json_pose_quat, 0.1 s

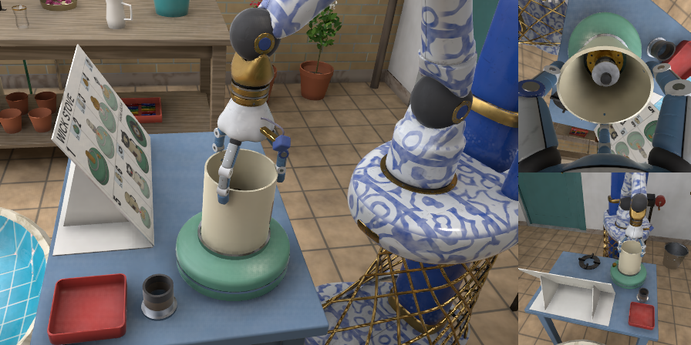R 457 -83 931, 2 -3 -100, 89 -45 3, 119, tips 0 -68 148, 59 34 147, -58 33 147. Base. Camera 849 486 1424, -49 -65 -58, -83 56 7
{"arm": {"position": [0.457, -0.083, 0.931], "rotation": [0.017, 0.851, 0.525, 0.001], "gripper": 0.119, "thumb": [0.000, -0.068, 0.148], "index": [0.059, 0.034, 0.147], "middle": [-0.058, 0.033, 0.147]}, "base": [0.000, 0.000, 0.000]}

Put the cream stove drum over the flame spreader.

{"arm": {"position": [0.462, -0.088, 0.928], "rotation": [0.000, 0.851, 0.525, -0.001], "gripper": 0.104, "thumb": [0.000, -0.043, 0.149], "index": [0.018, 0.013, 0.144], "middle": [-0.017, 0.013, 0.143]}}
